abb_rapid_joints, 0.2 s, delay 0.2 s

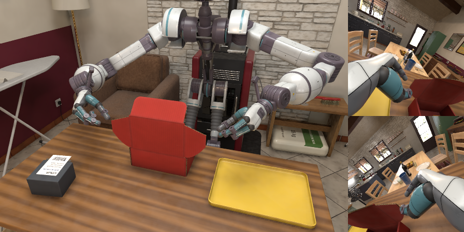R joints 65 50 -35 91 86 -36 49, 868 -238 204, 19 89 -42, 98 -20 0, 15, tips 21 33 153, 23 83 155, 9 54 93. L joints 85 64 -69 102 70 -19 74, 823 227 208, 25 -82 -51, -97 -23 -12, 16, tips 21 -33 153, 23 -83 155, 9 -54 93. Torso joints 483. Base. Camera 1627 307 699, -84 -27 -48, -30 95 -1
T_ROB_R: MoveAbsJ [65.4,49.7,-35.5,90.7,85.7,-36.3,48.8], vmax, fine, tool0;
T_ROB_R: g_MoveTo 15.4;
T_ROB_R: Set_thumb [21.3,33.0,153.1];
T_ROB_R: Set_index [22.7,83.4,154.6];
T_ROB_R: Set_middle [8.6,54.2,93.1];
T_ROB_L: MoveAbsJ [85.3,63.9,-69.4,102.2,69.6,-18.5,73.5], vmax, fine, tool0;
T_ROB_L: g_MoveTo 15.7;
T_ROB_L: Set_thumb [21.4,-32.7,153.2];
T_ROB_L: Set_index [22.8,-83.3,154.6];
T_ROB_L: Set_middle [8.6,-54.2,93.0];
Set_torso [483.4];
Set_base [0.0,0.0,0.0];

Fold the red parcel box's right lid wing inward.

T_ROB_R: MoveAbsJ [65.3,49.7,-35.5,90.7,85.8,-36.3,48.7], vmax, fine, tool0;
T_ROB_R: g_MoveTo 15.2;
T_ROB_R: Set_thumb [21.4,32.9,153.1];
T_ROB_R: Set_index [22.5,83.0,154.5];
T_ROB_R: Set_middle [8.6,54.3,93.3];
T_ROB_L: MoveAbsJ [85.1,58.3,-67.8,92.1,97.3,-20.7,51.0], vmax, fine, tool0;
T_ROB_L: g_MoveTo 15.8;
T_ROB_L: Set_thumb [21.3,-32.9,152.8];
T_ROB_L: Set_index [22.8,-82.8,154.6];
T_ROB_L: Set_middle [8.5,-54.7,93.0];
Set_base [0.0,0.2,0.0];
